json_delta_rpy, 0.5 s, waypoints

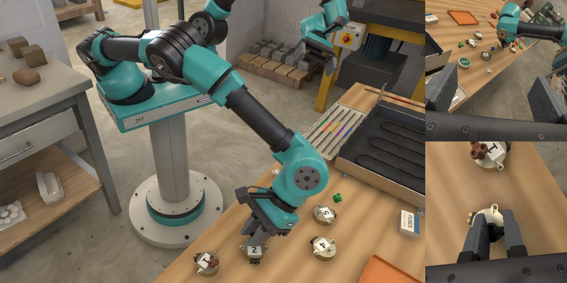R 790 -133 849, -5 -57 -82, -100 7 1, 21. L 510 293 1043, 73 -66 -20, -56 -73 39, 94. Camera 1074 -411 1444, -66 40 -64, 52 85 0

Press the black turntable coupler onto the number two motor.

{"right": {"position": {"x": 0.3, "y": 0.6, "z": 1.3}, "rotation": {"roll": 0.0, "pitch": -0.1, "yaw": 0.0}, "grip": 0.00}, "left": {"position": {"x": 0.1, "y": 0.1, "z": 0.0}}}
